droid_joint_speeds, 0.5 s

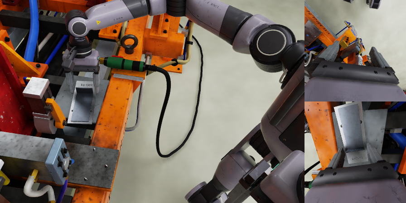R joints 45 88 -56 73 -75 75 -72, 373 -607 29, 14 19 -97, 80 -60 0, 68. L joints 114 -2 -75 68 -71 111 -104, 402 -30 318, 0 0 -100, 0 100 0, 94. Torso joints 291. Camera 574 -83 641, -44 -45 -78, -78 62 9

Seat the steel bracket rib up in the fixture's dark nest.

[-0.02, -0.02, -0.01, -0.01, 0.00, -0.04, -0.01, 0.70, 0.00, 0.00, 0.00, 0.00, 0.00, 0.00, 0.00, 0.00, 0.000]
